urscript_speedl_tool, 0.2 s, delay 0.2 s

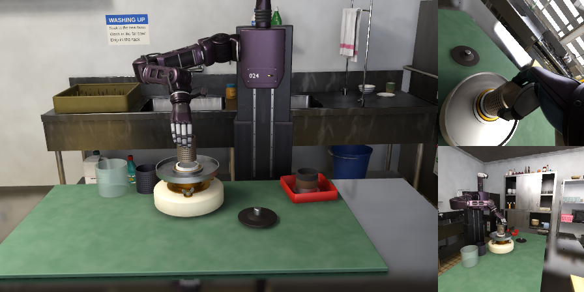R -107 381 1183, 0 100 3, 11 3 -99, 53, tips 12 7 104, 17 72 105, 3 73 105, -10 68 102, -23 69 92. Base. Camera 601, -1 32 95, 100 2 0

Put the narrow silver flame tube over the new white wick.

speedl(in_tool([0.002, 0.012, 0.026, 0.07, -0.01, 0.00]), a=5)
rq_move(135)
set_thumb([0.000, 0.000, 0.000])
set_index([0.000, 0.000, 0.000])
set_middle([0.000, 0.000, 0.000])
set_ring([0.000, 0.000, 0.000])
set_little([0.000, 0.000, 0.000])
set_base([0.000, 0.000, 0.00])
